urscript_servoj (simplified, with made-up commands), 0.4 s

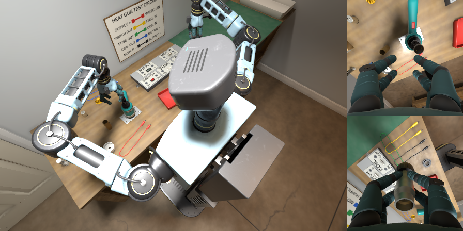R joints 102 70 -82 77 90 -110 -140, 477 -476 302, 0 0 -100, -84 54 0, 7, tips 19 -12 130, 19 11 129, -19 11 129, -19 -12 130. L joints 105 27 -98 86 -77 90 -60, 508 90 235, 0 1 -100, -47 -88 -1, 33, tips 19 25 131, 19 -25 131, -19 -25 131, -19 25 131. Torso joints 722. Base. Camera -34 214 887, 35 -35 -87, -72 -70 -1
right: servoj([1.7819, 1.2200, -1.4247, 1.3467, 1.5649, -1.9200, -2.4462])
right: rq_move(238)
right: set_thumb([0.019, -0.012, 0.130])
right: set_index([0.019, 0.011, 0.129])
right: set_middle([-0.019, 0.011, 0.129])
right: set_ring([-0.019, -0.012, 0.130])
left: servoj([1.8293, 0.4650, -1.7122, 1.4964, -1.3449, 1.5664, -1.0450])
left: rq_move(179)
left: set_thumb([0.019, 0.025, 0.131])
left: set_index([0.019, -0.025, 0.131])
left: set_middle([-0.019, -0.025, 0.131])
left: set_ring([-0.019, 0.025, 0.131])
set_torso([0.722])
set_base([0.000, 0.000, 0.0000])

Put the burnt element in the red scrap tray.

right: servoj([1.7831, 1.2191, -1.4239, 1.3484, 1.5657, -1.9219, -2.4436])
right: rq_move(255)
right: set_thumb([0.017, -0.003, 0.125])
right: set_index([0.022, -0.006, 0.120])
right: set_middle([-0.016, -0.006, 0.120])
right: set_ring([-0.016, 0.006, 0.121])
left: servoj([1.7671, 0.3827, -1.7331, 1.4814, -1.3838, 1.4978, -0.9817])
left: rq_move(182)
left: set_thumb([0.019, 0.022, 0.131])
left: set_index([0.019, -0.023, 0.131])
left: set_middle([-0.019, -0.022, 0.131])
left: set_ring([-0.019, 0.022, 0.131])
set_base([0.000, 0.000, -0.0001])
